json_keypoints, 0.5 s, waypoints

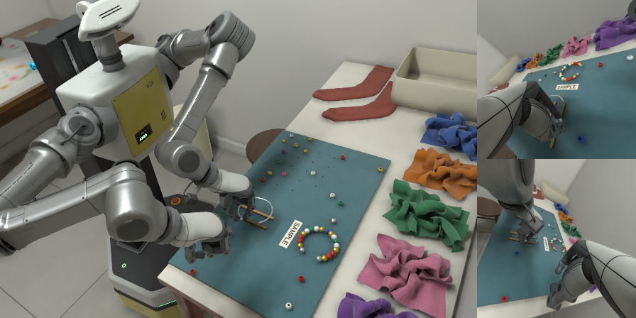R 561 -363 139, 0 0 -100, 64 77 0, 9, tips 17 32 122, 18 70 124, 7 47 80, -11 44 72. L 535 -189 55, 0 -1 -100, -80 -61 1, 1, tips 17 -39 134, 18 -63 135, 7 -48 69, -11 -46 60. Camera 888 -717 786, -41 64 -65, 89 45 -11
{"right": {"points": [561.3, -363.2, 258.7, 551.9, -374.2, 138.7, 570.7, -351.5, 138.8], "thumb": [16.7, 32.5, 122.2], "index": [18.1, 69.5, 123.8], "middle": [6.7, 46.8, 80.3], "ring": [-10.8, 43.7, 71.8]}, "left": {"points": [535.1, -187.5, 175.4, 526.6, -195.0, 55.5, 543.2, -182.4, 55.3], "thumb": [16.6, -38.5, 133.9], "index": [18.2, -63.0, 135.2], "middle": [7.0, -48.2, 68.5], "ring": [-11.1, -46.0, 60.4]}}

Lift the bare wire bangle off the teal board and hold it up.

{"right": {"points": [559.9, -290.2, 252.2, 551.2, -301.5, 132.1, 568.0, -277.4, 132.2], "thumb": [16.6, 32.5, 122.2], "index": [18.2, 69.3, 123.7], "middle": [6.7, 47.3, 80.3], "ring": [-10.8, 43.2, 71.6]}, "left": {"points": [550.9, -65.3, 212.0, 539.4, -102.7, 98.1, 554.7, -90.4, 94.3], "thumb": [18.4, -54.2, 127.9], "index": [20.1, -47.6, 129.2], "middle": [7.0, -48.3, 68.5], "ring": [-11.1, -45.7, 60.8]}}
